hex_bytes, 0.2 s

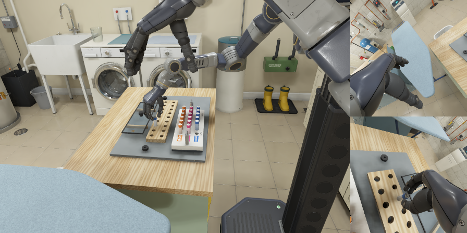R -117 545 943, 0 100 0, -86 0 -52, 21, tips 15 29 124, 24 64 125, 6 65 125, -10 40 66, -22 40 59. L -30 155 464, 0 100 0, 99 0 -15, 96, tips 15 12 123, 21 -106 124, 4 -106 125, -13 -107 122, -28 -104 102. Base. Camera 627, -2 50 86, 100 5 0

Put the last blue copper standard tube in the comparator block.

80880483C800800800C95800800800800800800800800800800800800800800800800800800800800800000800800800800800800800800800800800800800800800800800800
